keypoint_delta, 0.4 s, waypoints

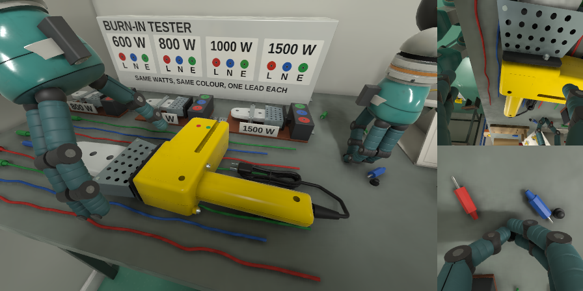R 275 230 252, 0 100 1, -27 1 -96, 0, tips 0 -8 145, 12 4 145, -12 13 147. L -108 144 158, 41 91 -9, 20 1 98, 126, tips 0 75 145, 12 -74 147, -12 -74 147. Base. Head 14 40. Camera 248, 0 64 77, 100 0 0

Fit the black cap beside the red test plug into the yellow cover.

R500496500t500505498i500500500m500493498 L500500500t500499501i500501500m500500500 B500500500 E497500
